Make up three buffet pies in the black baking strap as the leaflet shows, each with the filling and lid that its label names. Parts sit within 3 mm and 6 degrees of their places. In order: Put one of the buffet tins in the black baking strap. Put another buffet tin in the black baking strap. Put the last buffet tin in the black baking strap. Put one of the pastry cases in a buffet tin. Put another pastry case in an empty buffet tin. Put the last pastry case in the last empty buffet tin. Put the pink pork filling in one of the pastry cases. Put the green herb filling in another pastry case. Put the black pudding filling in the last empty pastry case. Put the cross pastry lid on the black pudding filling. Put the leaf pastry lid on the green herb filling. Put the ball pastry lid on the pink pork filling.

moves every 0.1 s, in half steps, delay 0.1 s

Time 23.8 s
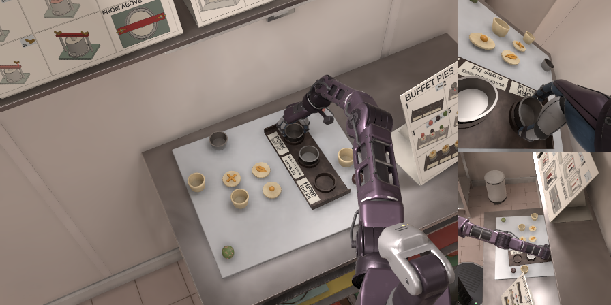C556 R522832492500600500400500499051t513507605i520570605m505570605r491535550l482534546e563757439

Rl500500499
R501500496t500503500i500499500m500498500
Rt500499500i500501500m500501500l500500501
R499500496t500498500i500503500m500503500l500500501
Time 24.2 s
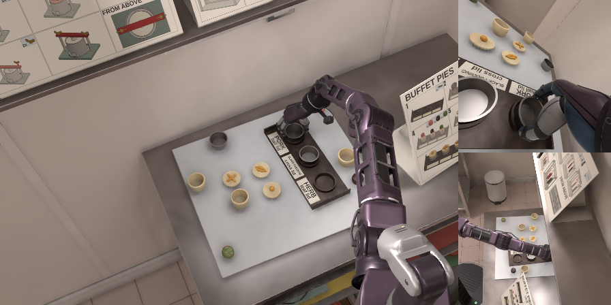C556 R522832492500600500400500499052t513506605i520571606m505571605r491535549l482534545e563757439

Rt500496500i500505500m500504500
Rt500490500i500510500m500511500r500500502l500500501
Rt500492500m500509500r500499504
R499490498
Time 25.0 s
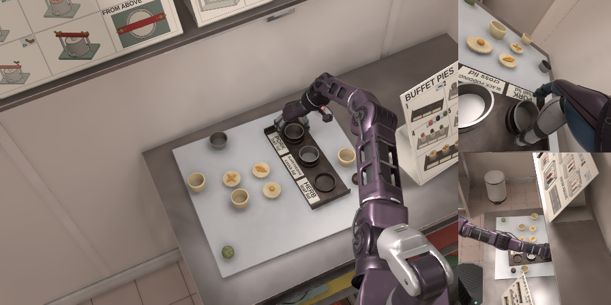C556 R520825492500600500400500503073t513496605i520581606m506582605r491534555l482534547e565751438

R399472490500534500500l500500501
R390488492500536500500
R392496490500534500500l501500501
R400500492499534502500
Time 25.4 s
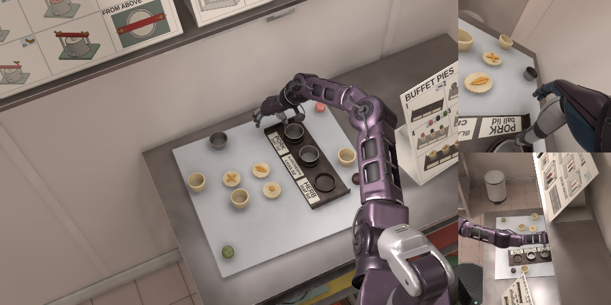C556 R497819490501600500404501527073t513496605i520581606m506582605r491534555l482534549e561753439

R406500494501534502500
R413500497501532502500
R425498494502526501500l500499501e438584485
R438498492504518501500e434590476
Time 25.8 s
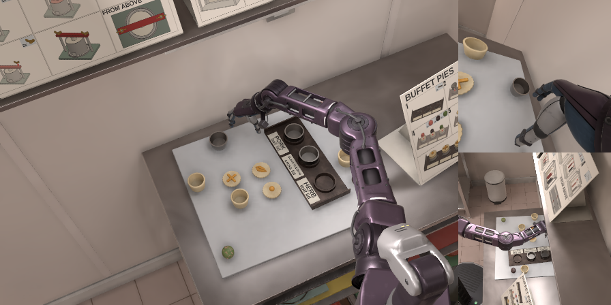C556 R481819490500600499411500545073t513496605i520581606m506582605r491534556l482534549e551771437

R456504495502516501500e431588466
R464508495500516500500e430564468
R460510494499516498500e424540467
R454518492501516498500e424526468
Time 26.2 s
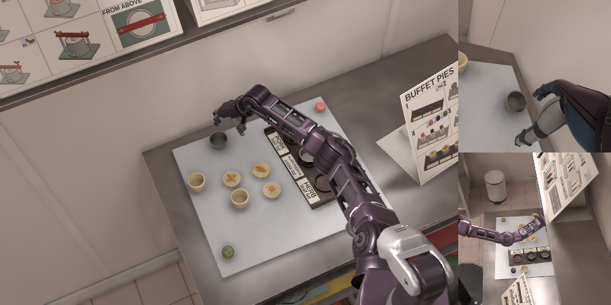C556 R471819490499600500417499555073t513496605i520581606m506582605r491534556l482533550e538785431

R455526490501516498500e430518468
R469524491e454508478
R485518493e476502489
R499508496500500500500
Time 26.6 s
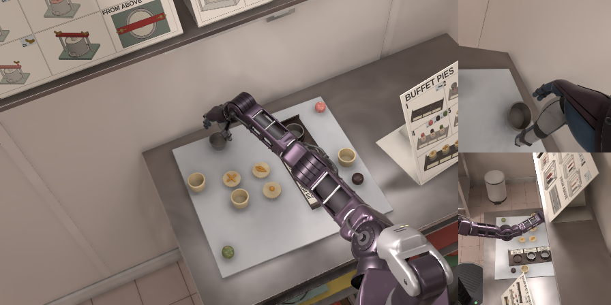C556 R464824489500600500422500563073t513496605i520581606m506582605r491534556l482533550e528787427

hold
hold
hold
hold
hold
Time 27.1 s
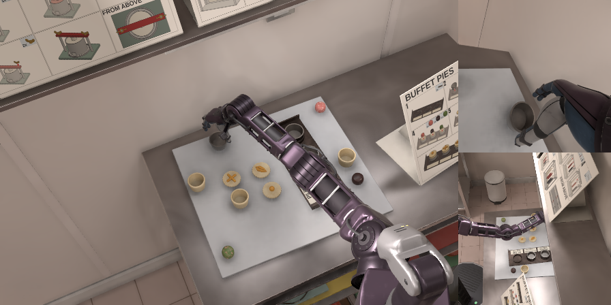C556 R464824489500600500422500563073t513496605i520581606m506582605r491534556l482533550e528787427

R501500498
R502500499
hold
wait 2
R499510498500492500500
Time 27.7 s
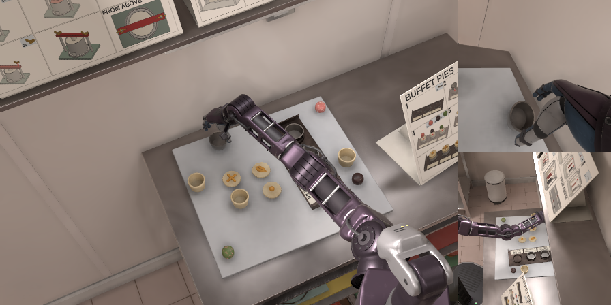C556 R464825489500600500422500563073t513496605i520581606m506582605r491534556l482533550e528787427

R498524499500484500500
R499532498500482500500
R501528498502484501500
R501522496
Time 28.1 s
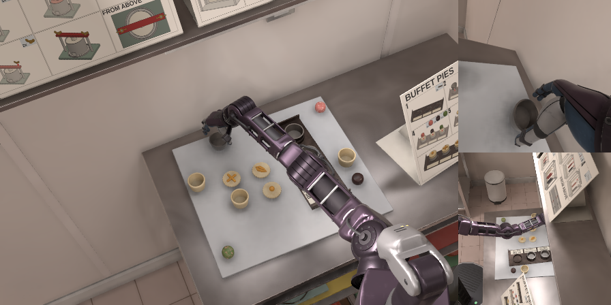C556 R463831489500600500415500553073t513496605i520581606m506582605r491534556l482533550e526786426

R501512496500496500500
R501506496
hold
hold
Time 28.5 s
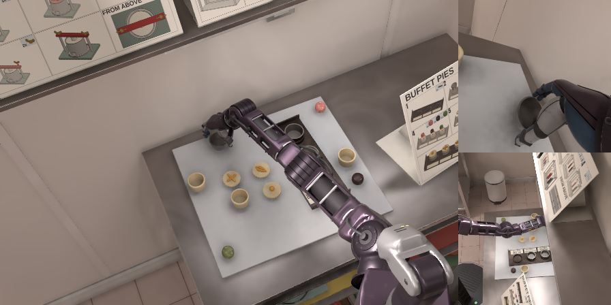C556 R463833489500600500414500552073t513496605i520581606m506582605r491534556l482533550e525785426

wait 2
Re508494507
Re515488511
hold
Re511484512
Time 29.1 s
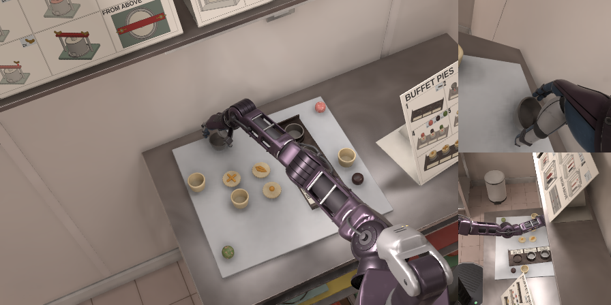C556 R463833489500600500415500552073t513496605i520581606m506582605r491534556l482533550e527784428

hold
Re510482509
Re508480509
hold
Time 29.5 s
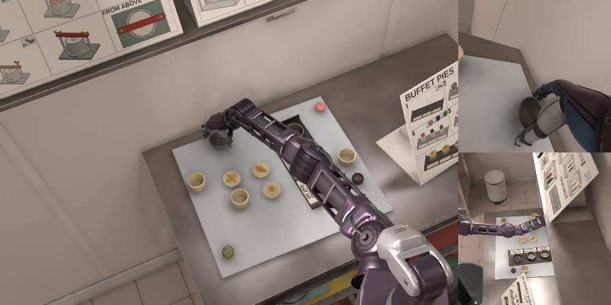C556 R463833489500600500415500552073t513496605i520581606m506582605r491534556l482533550e529780430

Re505482506
hold
Re502480507
hold
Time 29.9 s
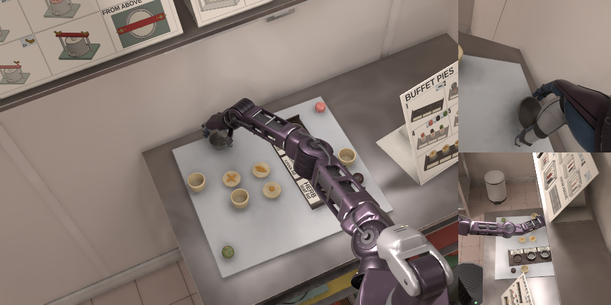C556 R463833489500600500414500552073t513496605i520581606m506582605r491534556l482533550e529777431

hold
hold
Rm500499500
R501500496t500511500i500489500m500488500
hold
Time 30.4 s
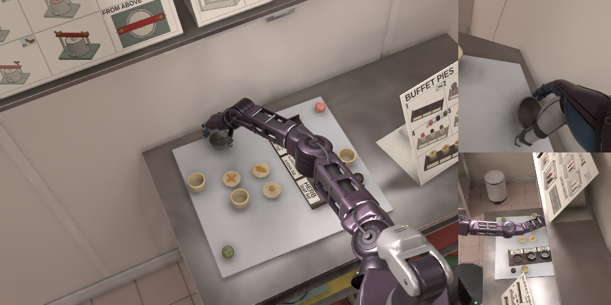C556 R463833489500600500415500552072t513497605i520581606m506581605r491534556l482533550e529776431

Rt500510500i500490500m500488500
Rt500509500i500490500m500495500
Rt500499500i500501500m500499500
Rt500504500i500500499m500498500r500500499l500500499
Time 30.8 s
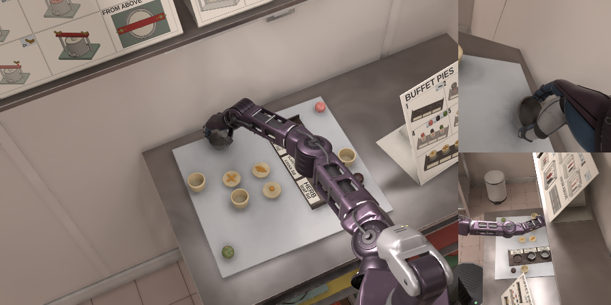C556 R463833489500600500415500552051t513506605i520569606m505570606r491534556l482533550e529776431

R504488495t501506500r500500497l501500498
R508476494500498500500i500498500
R527454487500490500500t500506500i500497500m500496499l501500498
R547438475502480501500i499496500r500500498l500500498
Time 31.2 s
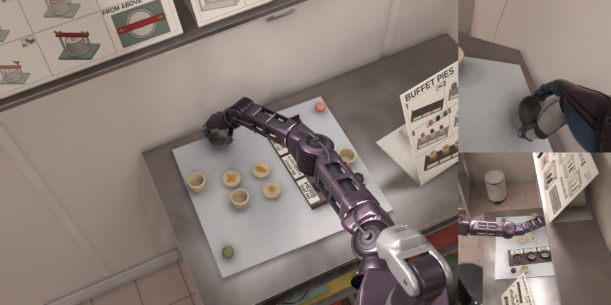C556 R464830489500600500414500551052t513507605i520571605m505570606r491534553l482533548e535774434

R572442461500470500500r500500498
R589460450498462499500r500500498l500501498
R595476448498458499500
R596488446498458499500
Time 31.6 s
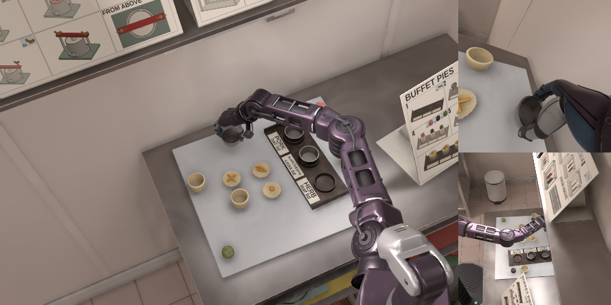C556 R479820481500600501405500530051t513506605i520570605m505570605r492534551l482533546e558760439

R595496449498458499500i500497500r500501499
R595498449498458499500
R595498449498458501500
R595498449498458501500e564468482
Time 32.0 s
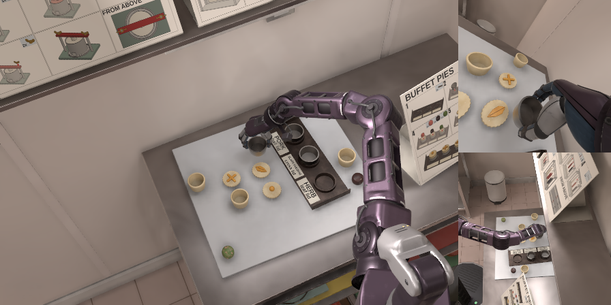C556 R498820471500600501400500501051t513506605i520570605m505570605r492534550l482534545e571745437

R595498449498458499500e564482482
R595500449498458499500
R595502449500458500500
R595502449500458500500
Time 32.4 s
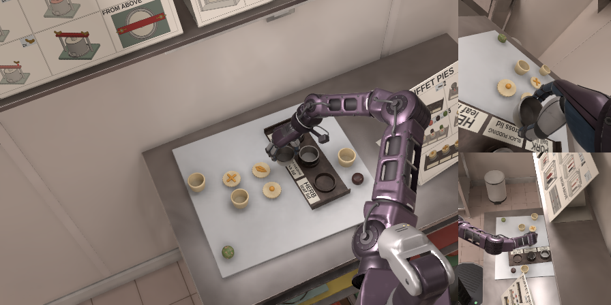C556 R518820461500600500404500472051t513506605i520570605m505570605r492534550l482534545e584740432

R590504452499460498500
R582508456499462498500
R568514462498468499500
R552518472500476500500
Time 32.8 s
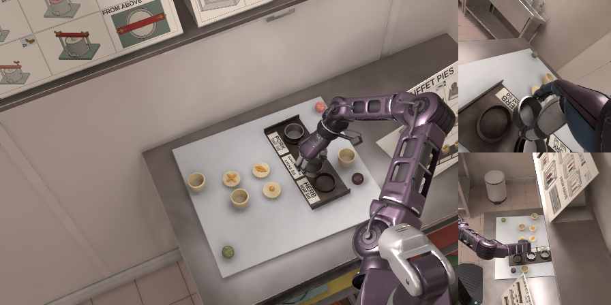C556 R536821452500600501415500448051t513506605i520570605m505570605r492534550l482534545e593738428

R531518482500484500500e514510494
R513514491e506514500
R503508497
hold
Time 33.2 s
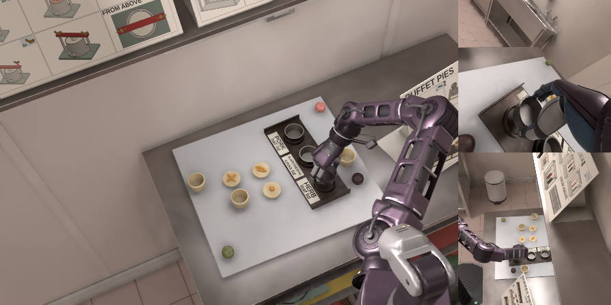C556 R542824448499600500420500440051t513506605i520570605m505570605r492534550l482534545e595740427

hold
hold
Rt499506499r500501499
R496498499
R494500498
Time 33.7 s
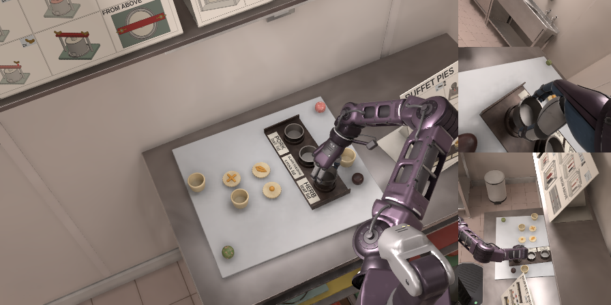C556 R542825449499600500420500440051t512506604i520570605m505569605r492535550l482534545e595740427

hold
R496500499
R498498499
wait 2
R496510499
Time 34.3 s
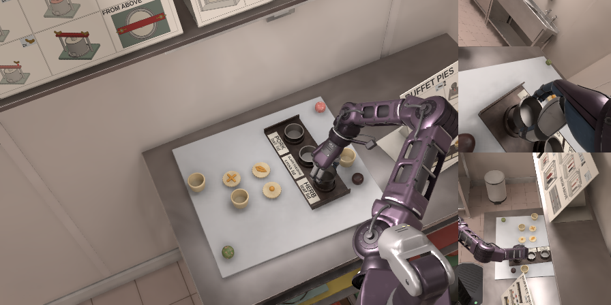C556 R542825449500600500420500440051t512506604i520570605m505569605r492535549l482534545e594740427

R496522499
R496528499
R496526499
R498518499
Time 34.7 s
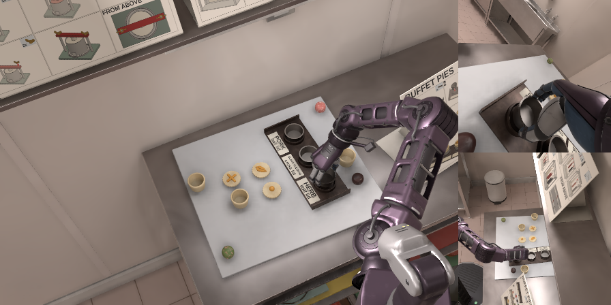C556 R541829449499600500420500440051t512506604i520570605m505569605r492535549l482534545e592743429

R499512498
hold
Rt501506500
hold
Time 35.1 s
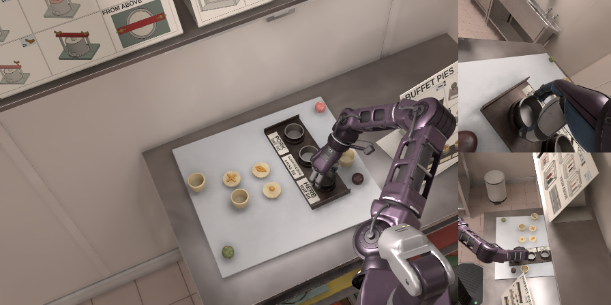C556 R541831449499600500420500440051t512506604i520570605m505569605r492535549l482534545e592743429

hold
R499500498t500503500i500499500m500498500
R499502498t499500500i500499500m500500501
Rt500498500i500502500m500502500
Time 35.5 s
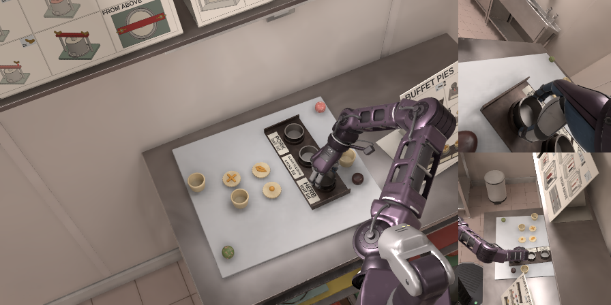C556 R541832449500600500420500440051t513506604i520570605m505570605r492535549l482534545e592743429

Rt500496500i500505500m500504500
Rt500491500i500511500m500511499r500500501l500500501
R498496499t500493500i500509500m500509500
R500478500501504498500t500496500i500505500r500500502
